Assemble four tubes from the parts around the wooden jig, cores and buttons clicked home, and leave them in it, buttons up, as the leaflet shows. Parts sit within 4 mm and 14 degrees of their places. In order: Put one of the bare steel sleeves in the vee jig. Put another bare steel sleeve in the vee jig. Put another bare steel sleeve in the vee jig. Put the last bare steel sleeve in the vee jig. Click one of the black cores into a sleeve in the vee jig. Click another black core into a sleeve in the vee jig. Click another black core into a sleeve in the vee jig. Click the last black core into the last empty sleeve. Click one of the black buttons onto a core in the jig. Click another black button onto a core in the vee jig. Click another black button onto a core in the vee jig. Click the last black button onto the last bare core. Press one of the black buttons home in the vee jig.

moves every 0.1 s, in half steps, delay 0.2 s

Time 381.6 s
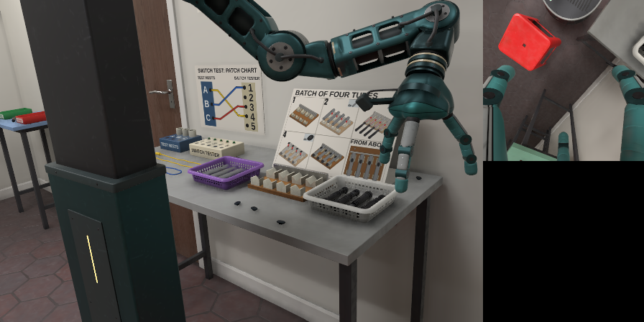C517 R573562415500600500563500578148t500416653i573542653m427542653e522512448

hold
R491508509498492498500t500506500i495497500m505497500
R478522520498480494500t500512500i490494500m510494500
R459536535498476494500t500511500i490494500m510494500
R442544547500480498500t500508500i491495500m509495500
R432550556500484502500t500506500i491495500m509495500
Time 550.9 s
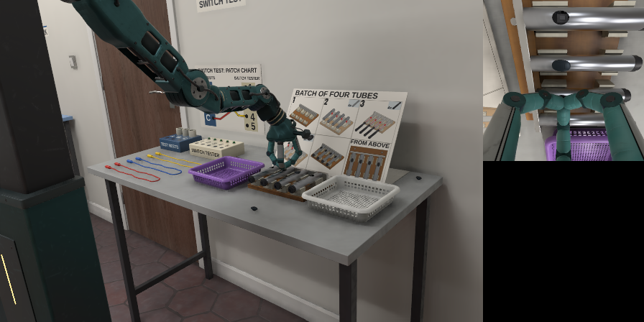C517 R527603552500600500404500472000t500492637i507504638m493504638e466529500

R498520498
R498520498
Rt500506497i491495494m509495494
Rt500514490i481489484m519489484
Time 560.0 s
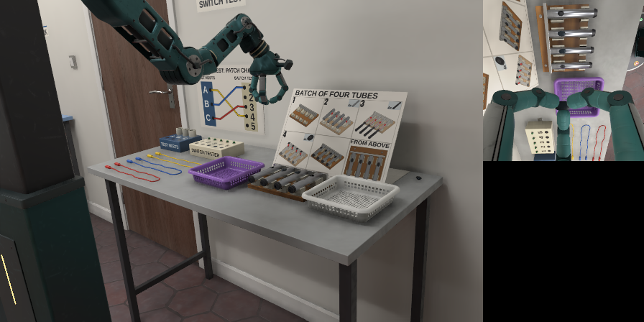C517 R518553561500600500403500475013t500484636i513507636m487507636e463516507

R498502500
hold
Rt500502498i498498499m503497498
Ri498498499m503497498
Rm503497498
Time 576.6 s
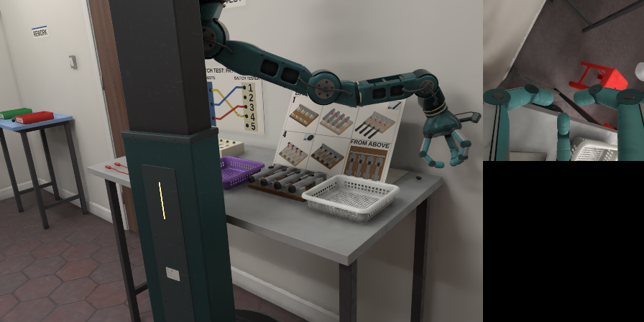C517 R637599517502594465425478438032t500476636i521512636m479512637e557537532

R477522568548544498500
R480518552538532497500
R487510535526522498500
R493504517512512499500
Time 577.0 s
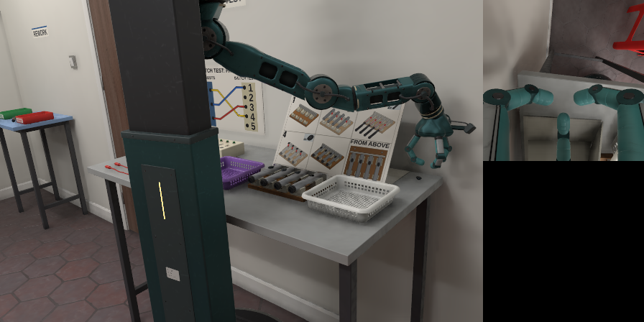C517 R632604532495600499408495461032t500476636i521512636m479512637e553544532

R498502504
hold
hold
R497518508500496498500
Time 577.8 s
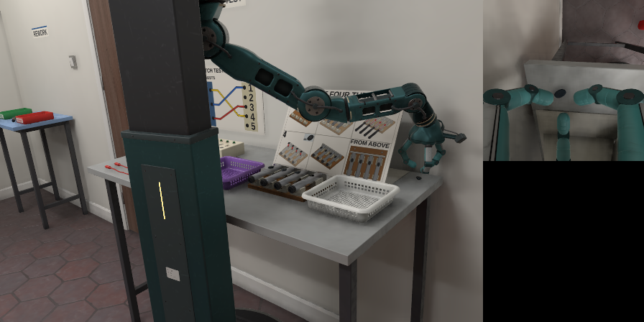C517 R630609539498599511405501469032t500476636i521512636m479512637e549551532

R496528504
hold
R500502500
R500502500t500504500i498499501m503498500
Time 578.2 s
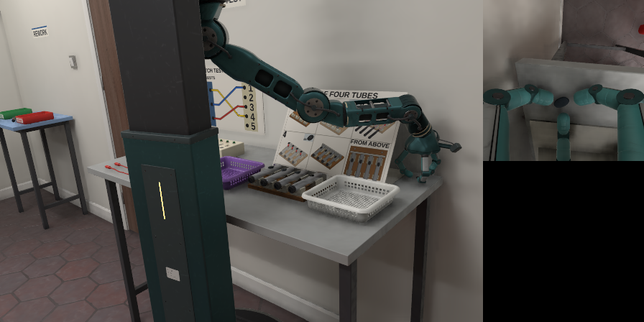C517 R629617541498600509406501465032t500476636i521512636m479512637e548551534

Rt500506500i496498500m505497499
Ri496498501m505497500
Rt500504500i496498501m504497500
Rt500503500i496498500m504498500
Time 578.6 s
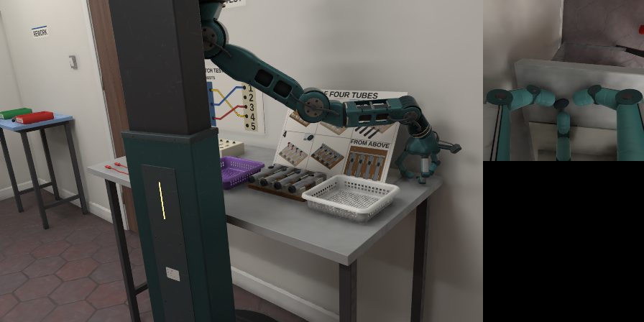C517 R629617541498600509406501465024t500480636i518511636m482510636e548551534

Rt500503500i496498500m505497500
Rt500504500i496498500
Rt500504500i496498501m504497500
Rt500500499i499499499m502499498
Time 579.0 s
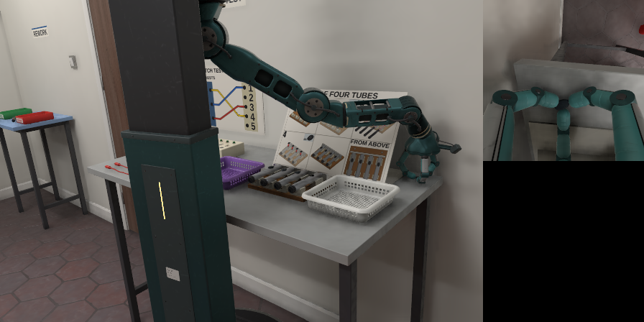C517 R629617541498600509406501465014t500484636i514508636m487507637e548551534

Rt500501498i497498497m505497496
hold
Rt500502498m503498497
R500498500
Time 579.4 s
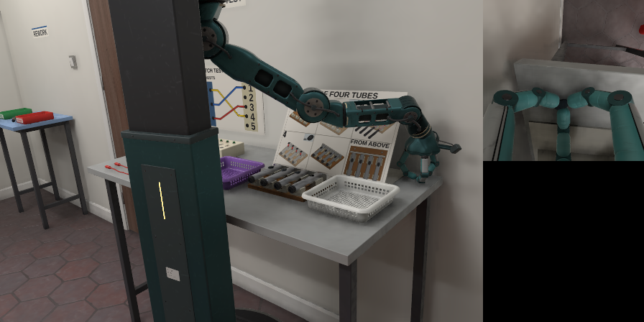C517 R629617541498600509406501465013t500484636i513507636m488507636e548551534

R500492500
R502484498
R503470490
R505458482
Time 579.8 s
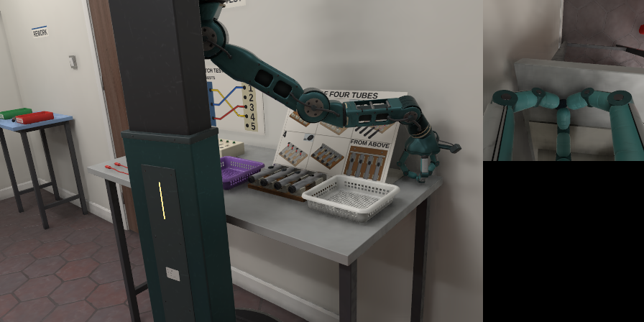C517 R629616541498600509406501465011t500484636i512507635m489506635e548552534

R506456477
R504460480
R503476488
hold
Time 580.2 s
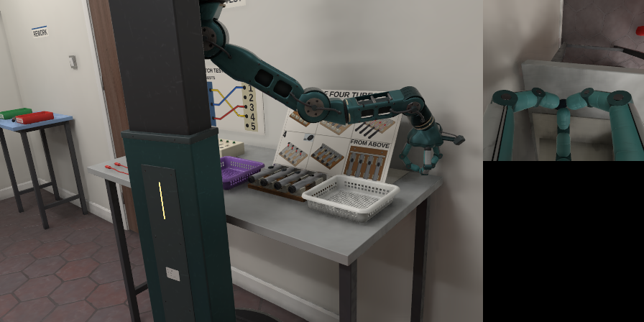C517 R630608537498600509406502465011t500484636i512507635m489506635e549550532

hold
R493494483490492501500
R485488463478482504500i499499500m502498499
R475484440464472503500
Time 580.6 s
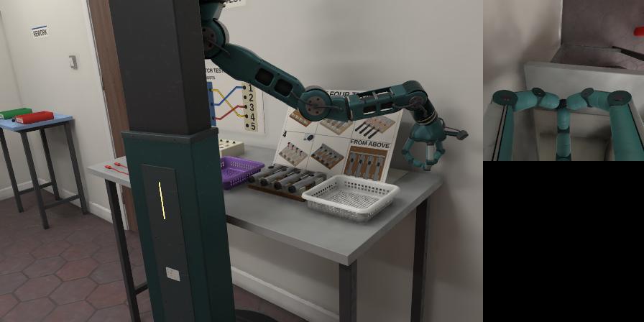C517 R630606536498600509406501465011t500484636i512507635m489506635e549550531

R468482424454464502500t500503498i499498499m502497499
R461480415448456500500t500503499i498498499m502497499
R461478411446452498500i498498499m502497499
R458478407445448494500i498498499m502497499
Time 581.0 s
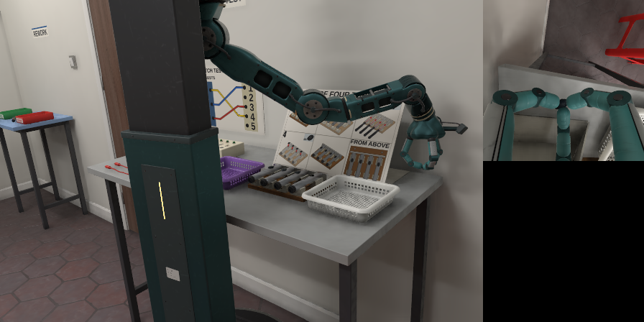C517 R625602521498598480417487446011t500485635i512507635m489506636e545555531

R458480407445448490500i498498498m502497498
R459482411449448488500i498498498m502497498
R461482419455450488500i498497498m502497498
R471486436465460489500i498497498m502497498
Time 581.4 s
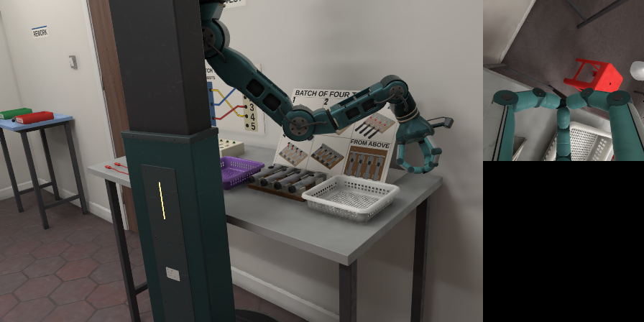C517 R616597501518582446439466428010t500485636i512507636m490506636e532568529

R480490455477472492500i498497498m502497498
R492496477488486497500i498497498m502497498
Ri498497498m502497498
Ri498497498m502497498
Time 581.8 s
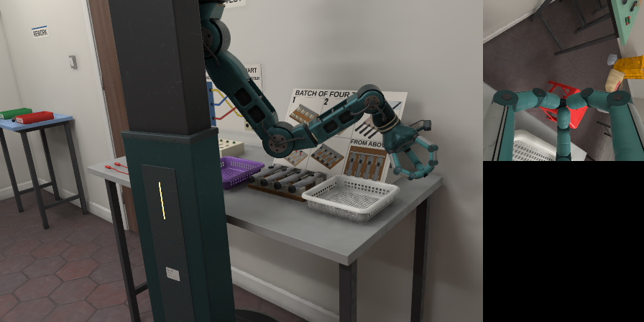C517 R611594488539567437456454423010t500485636i512507635m490506636e522574527

Ri499498499m501498499
Rt500502499i500498499m500498499
Ri500498499m500498499 B494500500
Ri500498499m500498499 B482500500
